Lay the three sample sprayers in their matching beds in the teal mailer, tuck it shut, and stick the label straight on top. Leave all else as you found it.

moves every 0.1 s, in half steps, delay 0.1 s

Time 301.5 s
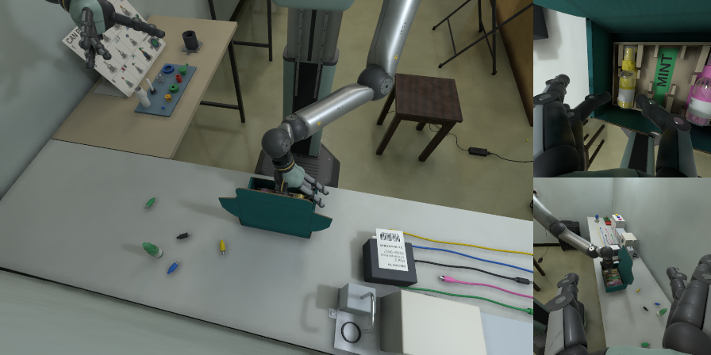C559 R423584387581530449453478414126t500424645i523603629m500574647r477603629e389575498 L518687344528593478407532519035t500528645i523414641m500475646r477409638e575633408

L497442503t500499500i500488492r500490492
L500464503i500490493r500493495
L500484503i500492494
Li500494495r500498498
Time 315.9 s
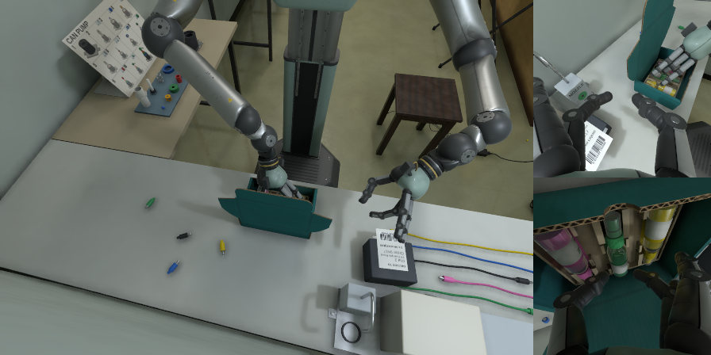C559 R502691339515585450595473483035t500472645i523584642m500524647r477584642e431589406 L562657321422550461464516592028t500524645i523397629m500478647r477397629e640621421

R496434513i500515490m500501500r500515490
R496454510i500512491r500512491
R499474504
Ri500505496r500505496
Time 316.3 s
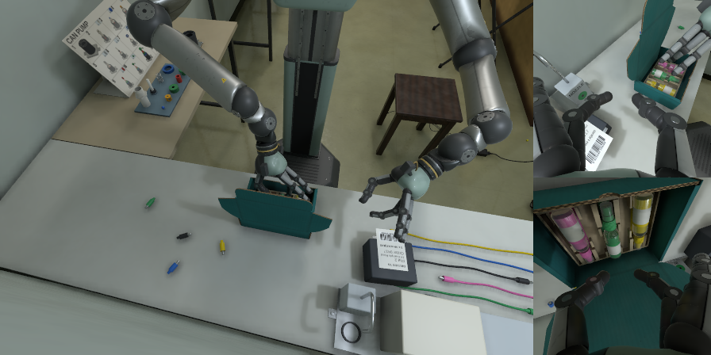C559 R502680341515585450595473483035t500473645i523600632m500525647r477600632e428584406 L562658321422550461464516592028t500524645i523397629m500478647r477397629e640621421

R497498503
Ri500501499r500501499
hold
hold
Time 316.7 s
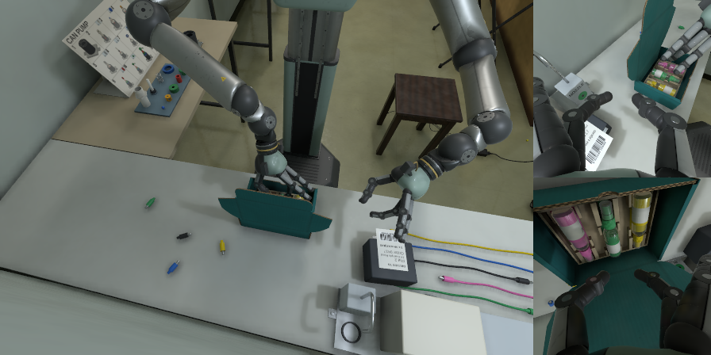C559 R502680341515585450595473483035t500473645i523602630m500525647r477601631e428584407 L562658321422550461464516592028t500524645i523397629m500478647r477397629e640621421

Ri500501499r500503497
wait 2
R500476514t500503500m500497500r500503498 L477504483509508503500
R500454528501504496500i500500501m500496499r500502498 L454508464517514505500
R486452531508514483500t500506498i500496503m500490497r500499500 L443506453520516503500
